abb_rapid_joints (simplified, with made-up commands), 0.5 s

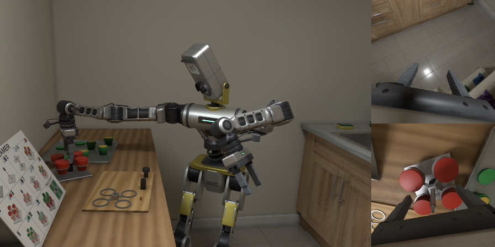R joints 77 69 -57 63 -103 106 28, 439 -560 105, -1 0 -100, -62 -79 0, 110. L joints 116 25 -119 68 -94 99 114, 572 298 179, 11 58 -81, 98 -19 0, 72. Torso joints 364. Base. Camera 1516 440 607, -90 -36 -24, -38 92 4
T_ROB_R: MoveAbsJ [76.7,69.5,-57.4,63.1,-103.5,106.1,28.5], v10, fine, tool0;
T_ROB_R: g_MoveTo 110.0;
T_ROB_L: MoveAbsJ [115.8,24.7,-119.1,67.7,-94.5,98.9,113.6], v10, fine, tool0;
T_ROB_L: g_MoveTo 71.8;
Set_torso [364.0];
Set_base [0.0,0.0,0.0];

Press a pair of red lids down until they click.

T_ROB_R: MoveAbsJ [76.7,69.7,-58.8,63.2,-102.7,105.1,-18.4], v20, fine, tool0;
